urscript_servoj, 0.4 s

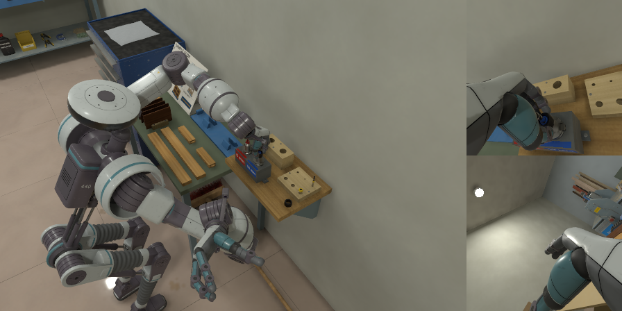R joints 77 33 61 139 -54 -59 67, 109 -776 450, 2 -99 16, -97 2 23, 119, tips 21 -14 152, 30 130 154, 6 130 154. L joints 147 -3 -95 95 77 -98 113, 657 -269 137, -1 0 -100, -95 -32 1, 24, tips 22 -36 152, 33 -80 154, 9 -80 153. Torso joints 276. Camera -142 -1095 1217, 45 57 -69, 78 -63 -1
servoj([1.3423, 0.5712, 1.0672, 2.4278, -0.9415, -1.0299, 1.1751]) # right
rq_move(0) # right
set_thumb([0.021, -0.014, 0.152]) # right
set_index([0.030, 0.130, 0.154]) # right
set_middle([0.006, 0.130, 0.154]) # right
servoj([2.5682, -0.0446, -1.6630, 1.6520, 1.3432, -1.7079, 1.9783]) # left
rq_move(204) # left
set_thumb([0.022, -0.036, 0.152]) # left
set_index([0.033, -0.080, 0.154]) # left
set_middle([0.009, -0.080, 0.153]) # left
set_torso([0.276])

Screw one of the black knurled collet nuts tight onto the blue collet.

servoj([1.3388, 0.5658, 1.0712, 2.4281, -0.9424, -1.0260, 1.1776]) # right
set_middle([0.006, 0.130, 0.155]) # right
servoj([2.4597, 0.1473, -1.5769, 1.7966, 1.2153, -1.3113, 1.2617]) # left
rq_move(231) # left
set_middle([0.008, -0.080, 0.154]) # left
set_torso([0.278])
